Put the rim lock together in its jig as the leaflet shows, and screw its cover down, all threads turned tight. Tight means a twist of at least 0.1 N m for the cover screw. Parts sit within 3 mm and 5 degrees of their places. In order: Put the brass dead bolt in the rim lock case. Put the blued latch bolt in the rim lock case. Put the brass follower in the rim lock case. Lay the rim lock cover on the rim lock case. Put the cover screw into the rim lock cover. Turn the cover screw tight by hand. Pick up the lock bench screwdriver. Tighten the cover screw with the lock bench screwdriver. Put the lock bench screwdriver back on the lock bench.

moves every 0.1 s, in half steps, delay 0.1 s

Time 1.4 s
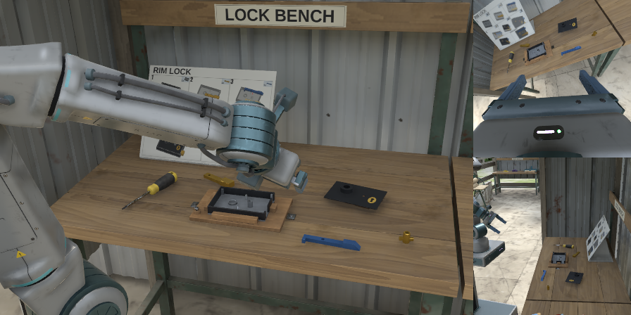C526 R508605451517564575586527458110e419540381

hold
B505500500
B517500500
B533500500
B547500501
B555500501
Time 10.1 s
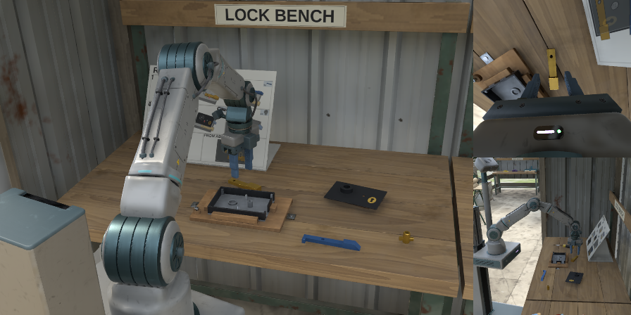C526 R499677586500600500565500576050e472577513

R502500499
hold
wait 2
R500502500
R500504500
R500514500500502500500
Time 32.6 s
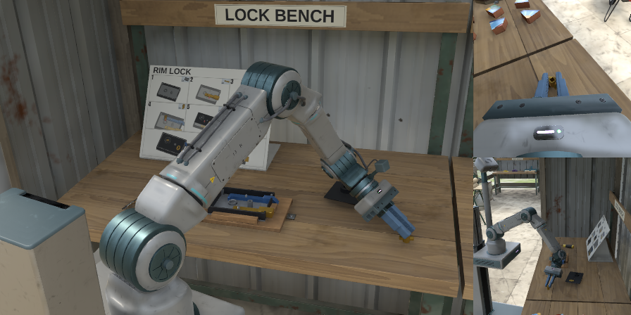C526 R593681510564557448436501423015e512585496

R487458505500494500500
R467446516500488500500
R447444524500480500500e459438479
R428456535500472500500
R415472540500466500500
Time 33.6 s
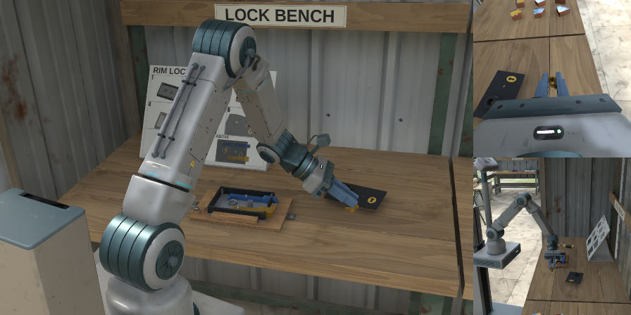C526 R559667527580557483479501402015e489561491

R407500547500462500500
R409500546500462500500
R409500546500462500500
R407500547500462500500e472486495
R407500547500462500500
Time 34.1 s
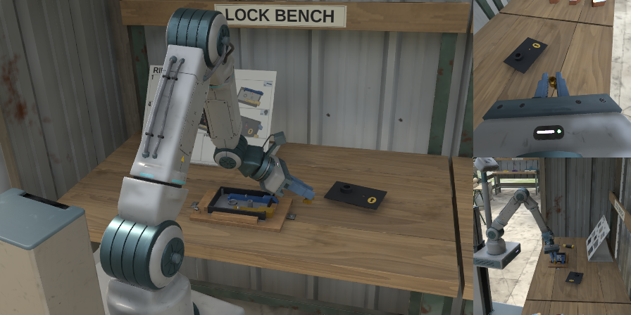C526 R534667539581557511513501401015e479556490

R409500546500462500500
R408500544500462500500
R406500545498462501500
R409500546500462500500
R410504547501464502500
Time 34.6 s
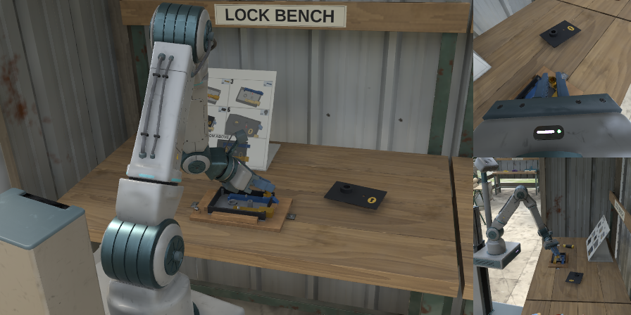C526 R513667550574557535543500410015e473554490

R412510544501464502500
R424516537500468500500
R443520529500476500500
R465520519500486500500
R482516510500492500500
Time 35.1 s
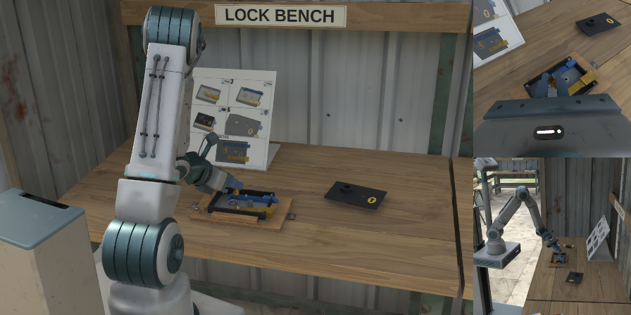C526 R493671560562557554566500425015e468556494

R493510504
hold
hold
hold
hold
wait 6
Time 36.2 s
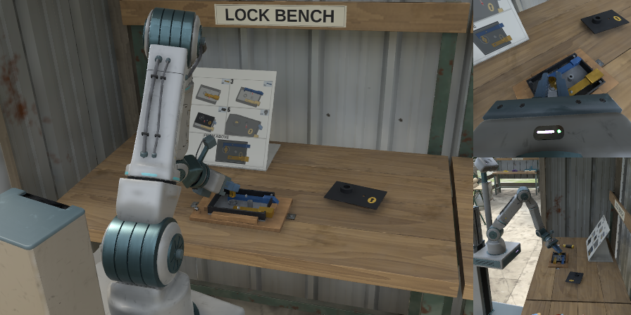C526 R492672560561557555567500426015e468557495

R500500500500498500500
R498500501
R498502501500498500500
R498504501
R500506500
R500508500
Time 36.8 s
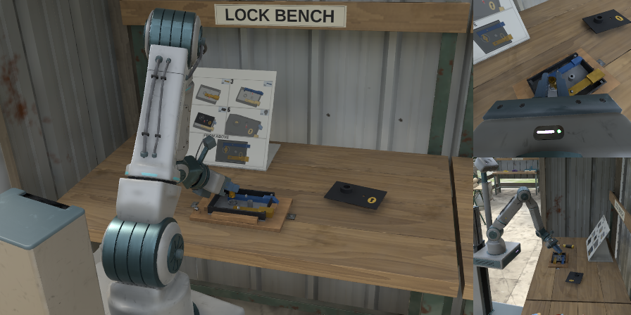C526 R492673560560557556568500426015e468558496

R500510500
R500512500
R500512500
R499510498
R500510500
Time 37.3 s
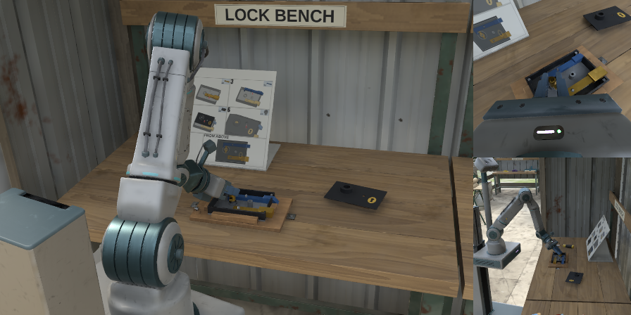C526 R492676560560557556568500426015e469560498

R500510500
R500508500
R500506500
hold
hold
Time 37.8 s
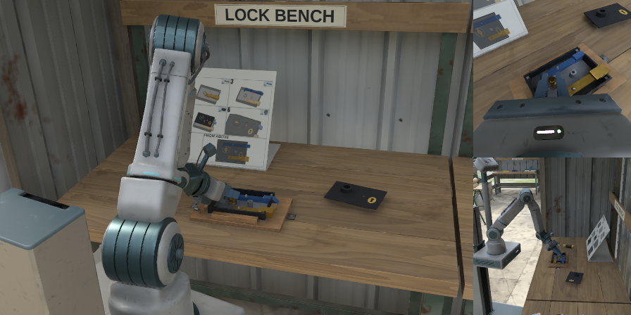C526 R492678560560557556568500426015e469561500

hold
R500500500501500502512
hold
hold
hold
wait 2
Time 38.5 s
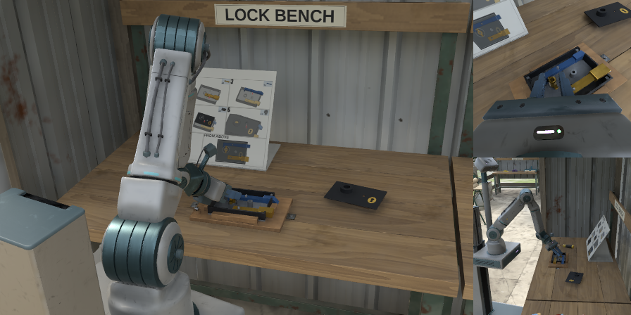C526 R492678560560557556568501426027e470561500

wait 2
R502496499
R501488497
R504478498
R507468501
R524462503502502499539
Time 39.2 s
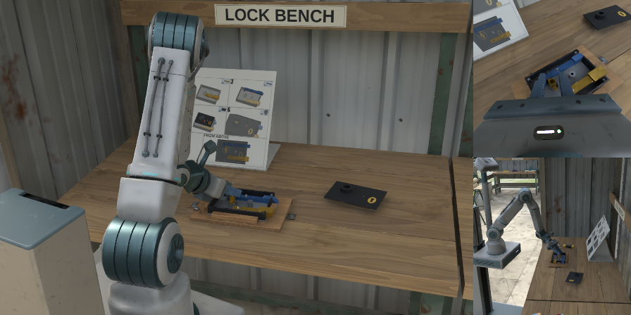C526 R492675560560557556568501426027e469560498

R548466504502504499500
R572474506500506500500
R593486508499508498500
R605494508499510498500
R610500508500510500500
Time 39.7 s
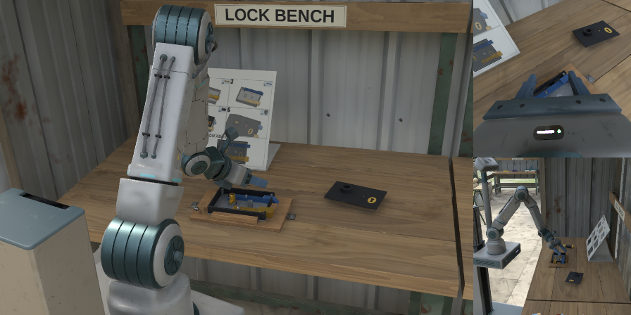C526 R509668562563557553564501423066e473555491

R611500507500510500500
R611500507502510499500
R610500510502510499500
R610500510500510500500
R611502507500510500500
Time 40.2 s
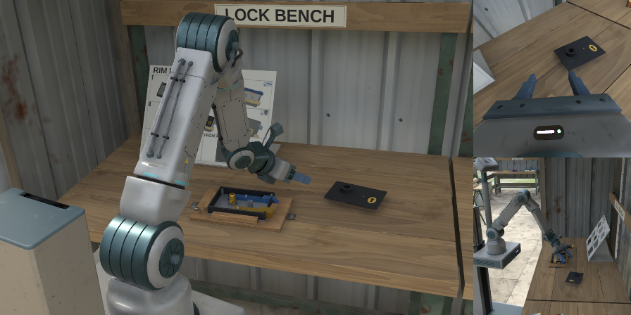C526 R541668564568556546556501417066e486560492

R607504507502510499500
R598508508502508499500
R579510507500506500500
R557510503500504500500
R530510501500504500500
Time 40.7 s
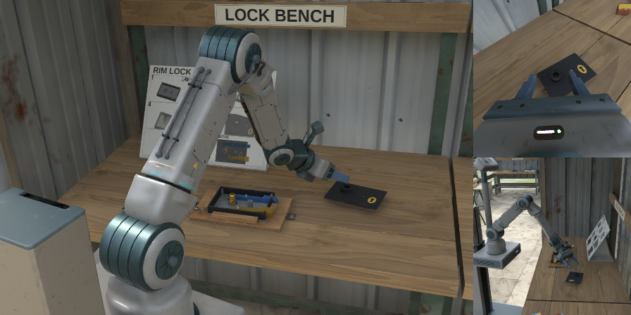C526 R564670566571556542550501414066e495567494

R513508502
hold
R500500500
hold
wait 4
R500502500
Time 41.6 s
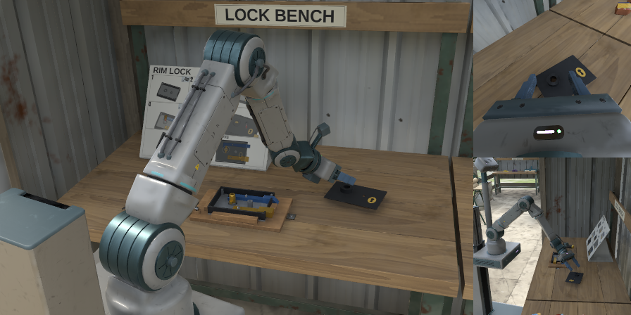C526 R565671566572556541550501413066e496569495

R503506501
R506512503499500498500
R510520506
R513528507
R516534507
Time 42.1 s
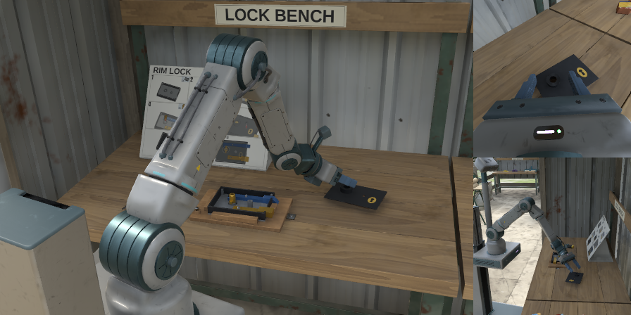C526 R567675567572556541549500413066e498572497

R514530508
R511526508
R506516503
R505508502
hold
